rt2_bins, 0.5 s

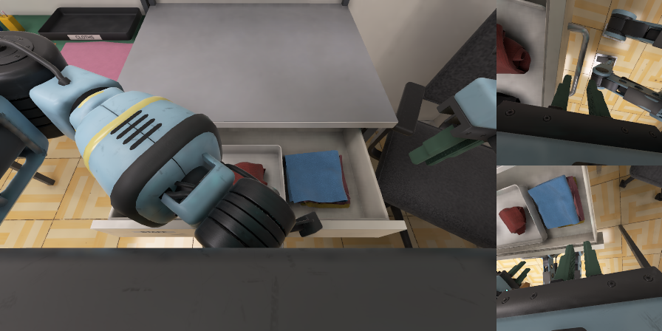R 383 -279 232, 0 17 -99, 0 -99 -17, 16. L 261 3 105, 1 0 -100, -100 0 -1, 27. Base. Head 0 62. Camera 220 0 507, 47 0 -88, 0 -100 0

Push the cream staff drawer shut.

0 128 128 128 128 128 128 219 127 128 118 128 120 128 200 128 128 128 128 128
